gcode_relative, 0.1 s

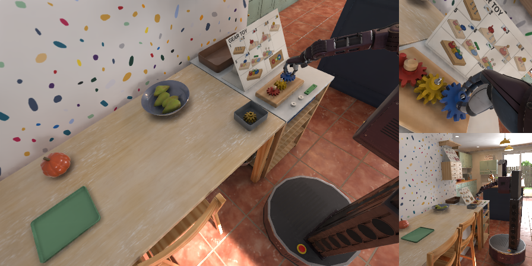R 572 -224 85, 1 0 -100, 100 8 1, 17, tips 13 25 104, 20 55 105, 5 54 105, -8 34 48, -18 34 43. Base. Camera 54 601 809, 54 -24 -81, -54 -83 -11

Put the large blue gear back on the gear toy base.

G91 G1 X0.0 Y0.0 Z-2.1 A0.0 B0.0 C0.0 S2.4
